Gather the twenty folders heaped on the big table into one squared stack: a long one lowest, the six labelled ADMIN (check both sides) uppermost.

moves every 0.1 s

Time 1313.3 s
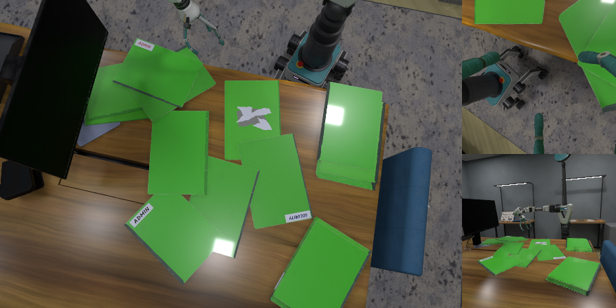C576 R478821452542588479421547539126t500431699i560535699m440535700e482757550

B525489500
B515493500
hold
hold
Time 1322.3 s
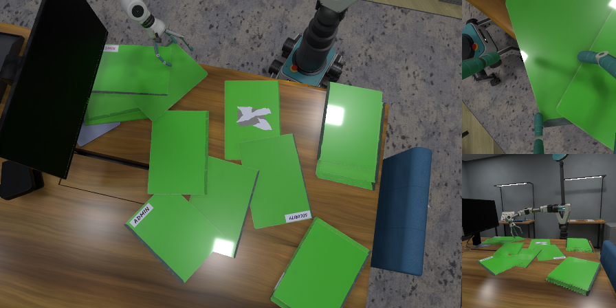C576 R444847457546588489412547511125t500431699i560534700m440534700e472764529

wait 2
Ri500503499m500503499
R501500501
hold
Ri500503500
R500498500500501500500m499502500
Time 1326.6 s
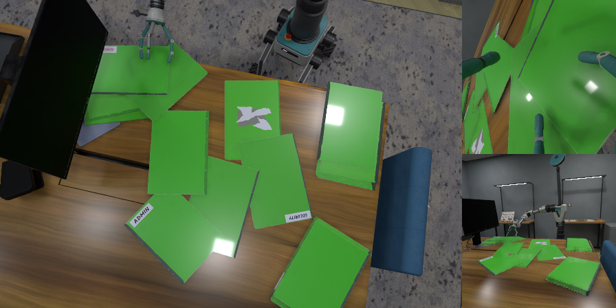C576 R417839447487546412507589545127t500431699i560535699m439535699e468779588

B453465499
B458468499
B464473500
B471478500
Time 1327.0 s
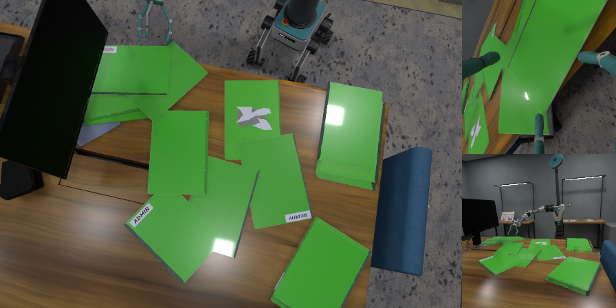C576 R415839471487545412507589545127t500431699i560535699m439535699e465779612

B479484499
B487490499
hold
hold
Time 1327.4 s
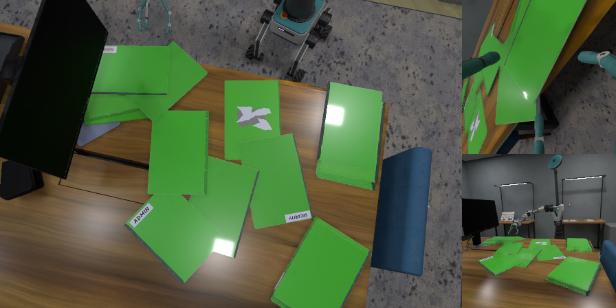C576 R414839480487545412507589545127t500431699i560535699m439535699e465778620

hold
hold
hold
hold
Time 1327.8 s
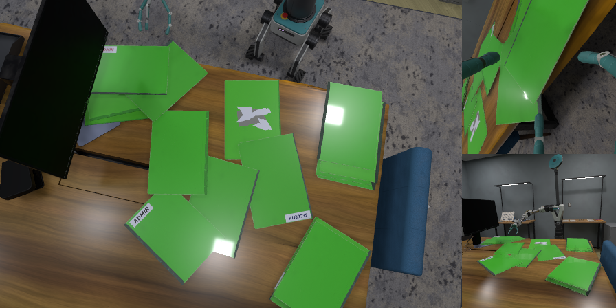C576 R414838479486546412507589545127t500431699i560535699m439535699e465778620

hold
R501500500
hold
hold
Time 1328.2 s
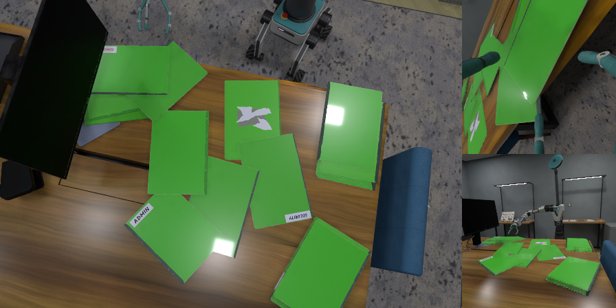C576 R414839479487546412507589545127t500431699i560535699m439535699e465779620

R496510496496499501500t500503500i497498500m503498500
R490521493493499501500t500509500i492495500m508495500
R484532490489498501500t500512500i489494500m511493500
R480535489488499502500t500512500i489494500m511494500
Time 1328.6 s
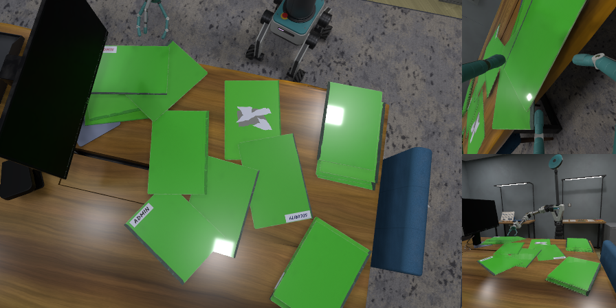C576 R410845476488538408505592538106t500441699i551529699m448530699e466788616

R483531487489499502500t500512500i489494500m511494500
R487523483492500502500t500512500i489494500m511494500
R491513479495500501500t500512500i489494500m511494500
R495505476t500505500i496498500m504497500
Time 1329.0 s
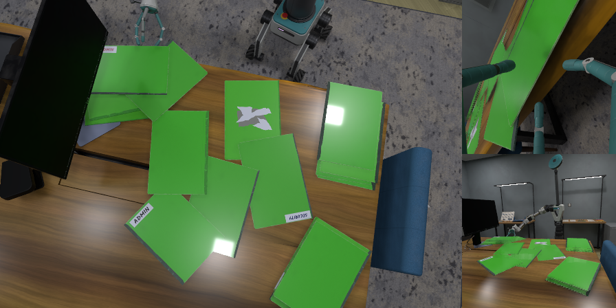C576 R405852470489530405504596529076t500456699i538522699m461523699e471802605

R497501476t500509499i489493499m511493499
R499499476t500502500i498499500m501499500
R499497479i499499500m501499500
R499494483t500514498i485491497m515491497
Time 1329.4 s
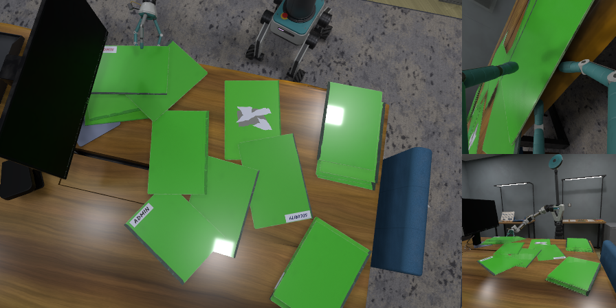C576 R404852462489529405504596529068t500459699i535520699m465520699e472803596

R500490490t500502500i499500500m501499500
R501489495m499501501
R502491499
Rm496502501
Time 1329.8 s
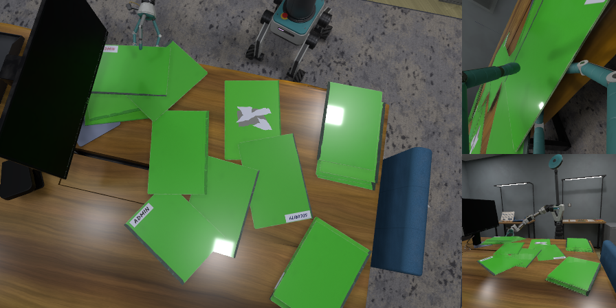C576 R404848460488529405504596529064t500462699i533519699m467520700e471802594

hold
hold
Rm499500500
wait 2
Rm500499499
R501499501m501499499
Rm501499500
R501499501
hold
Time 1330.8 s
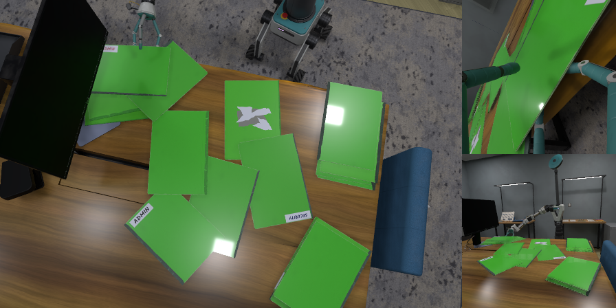C576 R404848460488529405504596529065t500462699i533520699m466520700e471802594

R501500501
hold
Rm501499500
Rt500510502
Rt500519497
Rt500522495
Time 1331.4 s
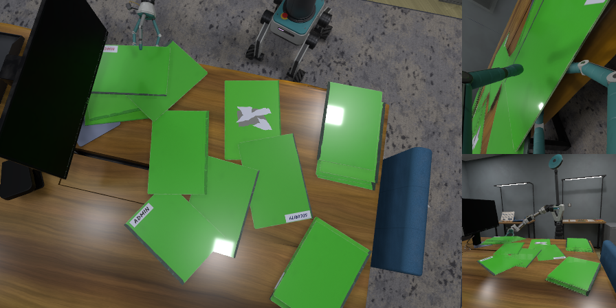C576 R404848460488529405504596529058t500471700i533520699m466520700e471802594

Rt500521494
Rt500519494
Rt500517495
Rt500516495
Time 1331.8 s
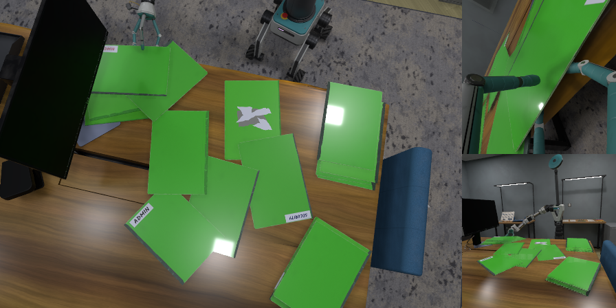C576 R404848460488529405504596529040t500498692i533520699m466520700e471802594

Rt500514496
Rt500513496
Rt500513495
Rt500514494
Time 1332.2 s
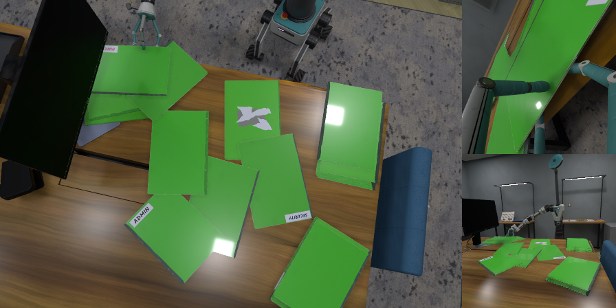C576 R404848460488529405504596529048t500512688i533521699m467522700e471802594

Rt500515492
Rt500516490
Rt500517488i500496500
Rt500518488m500494500
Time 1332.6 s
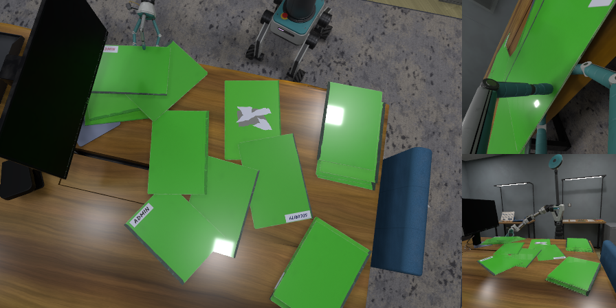C576 R404848460488529405503596529054t500517686i534525699m467525700e471802594

Rt500517488
R502496501
R503488501
R511482499
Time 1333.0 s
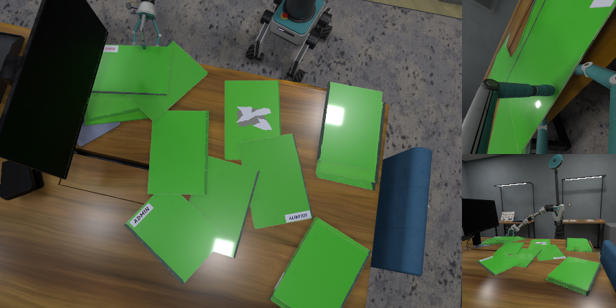C576 R404847460489529405503596529058t500520684i534527699m466527700e471801595

R525479496499500500500
R539480492498500500500
R548482491
R551483490498500500500
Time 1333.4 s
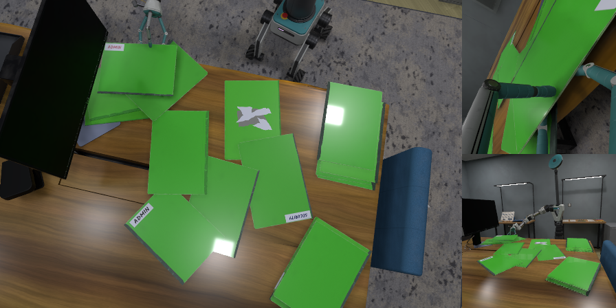C576 R414841458488528405504596528060t500521683i534529699m466528700e470800602

R552483490497500500500t500510497
R553484489t500509499
R553484489497499501500t500509499
R553484488497498501500t500512495
